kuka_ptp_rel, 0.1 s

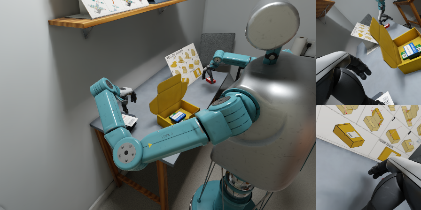R joints 43 59 -38 92 45 -76 45, 516 -440 93, -16 3 -99, 90 -40 -16, 96, tips 15 -12 123, 21 105 124, 4 106 125. L joints 57 54 -32 90 98 -78 -42, 519 278 242, 7 -16 -98, -41 89 -18, 62, tips 15 -8 125, 21 -86 125, 4 -85 125. Torso joints 337. Base. Camera -75 623 734, 60 -53 -60, -69 -72 -5

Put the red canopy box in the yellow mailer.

R: PTP_REL {A1 0.95, A2 -0.31, A3 0.09, A4 -5.16, A5 -0.35, A6 3.52, A7 -4.70}
L: GRIP(62.1)
